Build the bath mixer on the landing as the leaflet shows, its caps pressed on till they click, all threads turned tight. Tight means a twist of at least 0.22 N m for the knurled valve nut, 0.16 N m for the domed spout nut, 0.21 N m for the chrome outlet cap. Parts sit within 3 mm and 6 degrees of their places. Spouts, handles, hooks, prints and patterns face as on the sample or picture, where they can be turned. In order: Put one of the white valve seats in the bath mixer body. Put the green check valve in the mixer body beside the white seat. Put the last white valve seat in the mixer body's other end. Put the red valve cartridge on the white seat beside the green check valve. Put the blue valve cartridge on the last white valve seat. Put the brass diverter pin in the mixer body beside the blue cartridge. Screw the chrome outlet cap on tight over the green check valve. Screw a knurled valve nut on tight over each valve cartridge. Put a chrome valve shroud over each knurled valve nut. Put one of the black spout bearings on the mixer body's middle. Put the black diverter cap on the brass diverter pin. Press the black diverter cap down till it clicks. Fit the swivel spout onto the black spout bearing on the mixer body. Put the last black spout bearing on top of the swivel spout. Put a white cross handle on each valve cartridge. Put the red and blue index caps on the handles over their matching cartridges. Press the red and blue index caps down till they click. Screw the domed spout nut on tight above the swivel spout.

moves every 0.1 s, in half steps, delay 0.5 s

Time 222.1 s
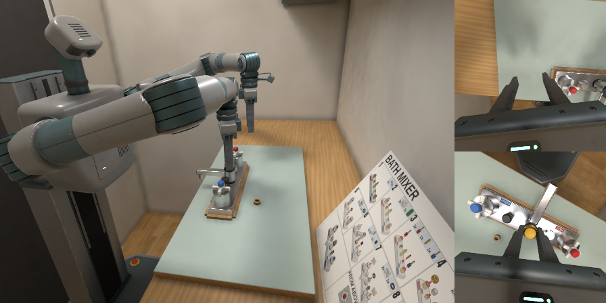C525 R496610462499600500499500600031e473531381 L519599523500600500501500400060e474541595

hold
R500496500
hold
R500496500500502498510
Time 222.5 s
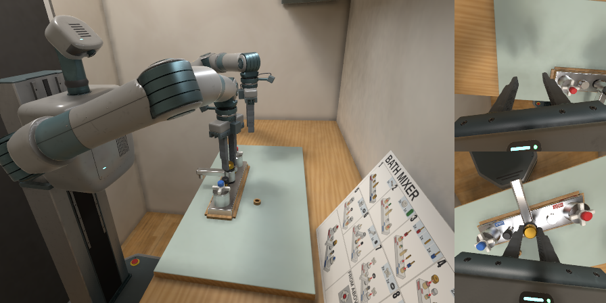C525 R496611462500600500565500576032e471525382 L519599523500600500501500400060e474541595

R500496500500502498509
hold
hold
hold
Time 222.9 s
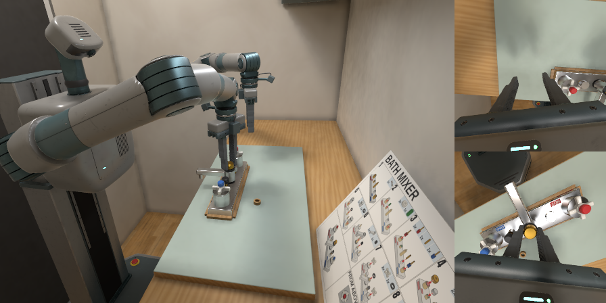C525 R496611462500600500571500570031e471523383 L519599523500600500501500400060e474541595

R498490498
R496476498
R496452498
R496428496
R494408484
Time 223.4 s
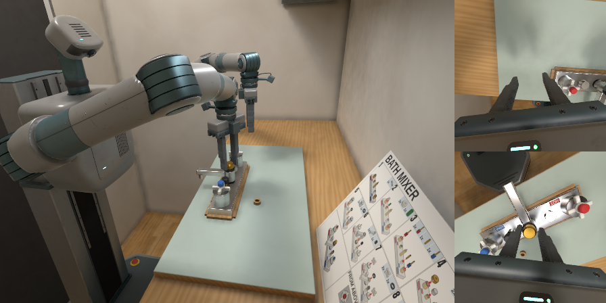C525 R496610462501600500572500570040e471523383 L519599523500600500501500400060e474541595

R491398467500500500540
R484408437
R479422412
R476442400
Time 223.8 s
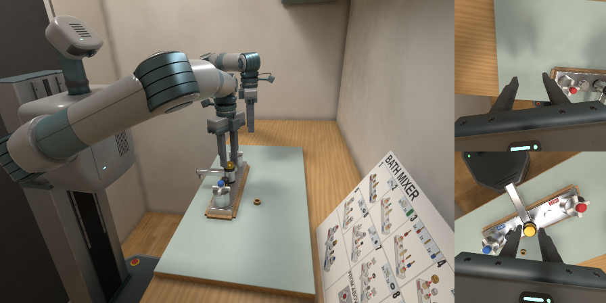C525 R496606462501600500572500570040e470522383 L519599523500600500501500400060e474541595

R476456402
R480470424
R486480445
R491488467
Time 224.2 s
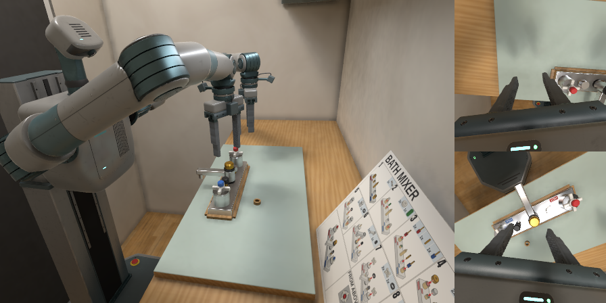C525 R495592457501600500572500570080e466515379 L519599523500600500501500400060e474541595

hold
hold
hold
hold
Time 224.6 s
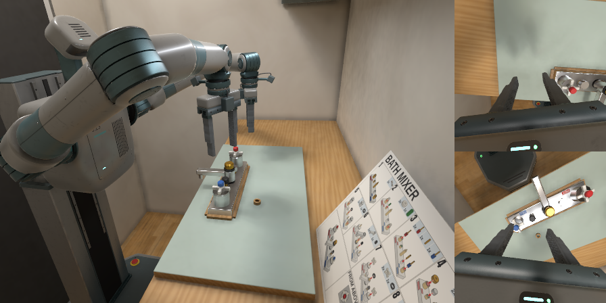C525 R492586443501600500572499570080e459511366 L519599523500600500501500400060e474541595

hold
hold
hold
hold
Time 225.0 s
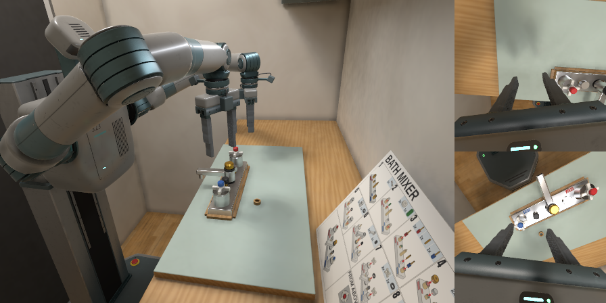C525 R492585440501600500572500570080e458511362 L519599523500600500501500400060e474541595

hold
hold
hold
hold
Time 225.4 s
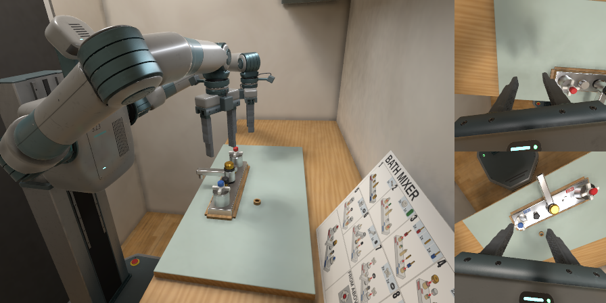C525 R492585440500600499572500570080e457511362 L519599523500600500501500400060e474541595

hold
hold
hold
hold
